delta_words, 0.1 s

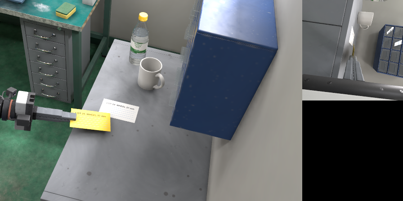R -127 863 701, 98 16 8, 16 -99 2, 0. Camera 902, 10 73 68, 99 -14 0

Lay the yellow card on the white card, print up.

R right 44 up 7 away 42 cw 9 tipleft 2 open 1
